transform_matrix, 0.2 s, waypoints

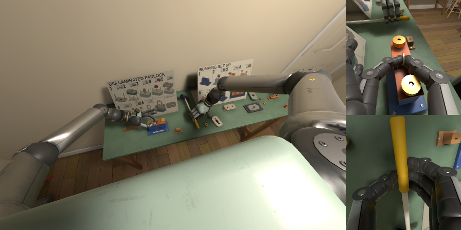R 465 -282 891, -7 45 -89, -1 89 45, 12, tips 0 -16 145, 23 14 146, 0 13 147, -23 13 147. L 486 -6 954, -25 -90 -35, -96 27 -3, 0, tips 0 8 145, 23 -78 145, 0 -6 145, -23 -78 146. Base. Head -16 58. Camera 120 -21 1600, 50 -15 -85, -28 -96 0
right matrix: -0.998 -0.005 -0.065 0.465 -0.034 0.892 0.450 -0.282 0.056 0.451 -0.891 0.891; gripper: 0.012; thumb: 0.000 -0.016 0.145; index: 0.023 0.014 0.146; middle: 0.000 0.013 0.147; ring: -0.023 0.013 0.147
left matrix: -0.125 -0.961 -0.246 0.486 -0.329 0.274 -0.904 -0.006 0.936 -0.032 -0.351 0.954; gripper: 0.000; thumb: 0.000 0.008 0.145; index: 0.023 -0.078 0.145; middle: 0.000 -0.006 0.145; ring: -0.023 -0.078 0.146
base: 0.000 0.000 0.000
head: -0.286 1.021

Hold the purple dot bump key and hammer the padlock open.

right matrix: -0.998 0.011 -0.066 0.465 0.001 0.989 0.150 -0.270 0.066 0.150 -0.986 0.880; gripper: 0.000; thumb: 0.000 0.006 0.134; index: 0.023 0.004 0.142; middle: 0.000 0.000 0.141; ring: -0.023 0.000 0.141
left matrix: -0.126 -0.962 -0.243 0.487 -0.329 0.272 -0.904 -0.006 0.936 -0.034 -0.351 0.954; thumb: 0.000 -0.015 0.132; index: 0.023 -0.079 0.145; middle: 0.000 0.022 0.127
head: -0.284 1.019
